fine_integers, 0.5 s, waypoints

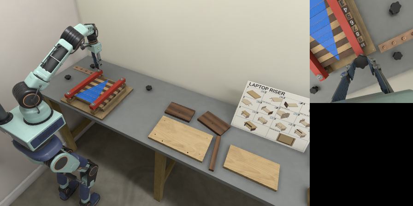R 623 103 146, 0 0 -100, 20 98 0, 42. Base. Camera -329 -909 991, 64 34 -68, 49 -87 2
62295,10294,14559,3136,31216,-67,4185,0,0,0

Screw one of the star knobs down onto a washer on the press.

62258,10363,14053,3149,31215,-64,3283,5,2,0
